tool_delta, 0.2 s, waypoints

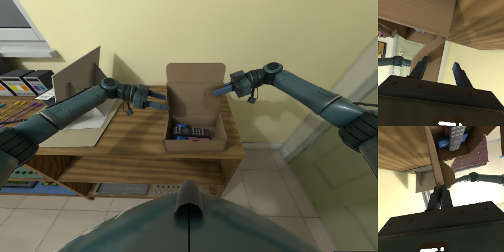R 108 264 462, -94 34 -2, 2 0 -100, 7. L -105 316 461, 92 38 12, -13 0 99, 61. Base. Head 0 45. Camera 1262, 0 71 71, 100 0 0

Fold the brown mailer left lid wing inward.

R500500502501500500493 L486497525509498503496 B500500500
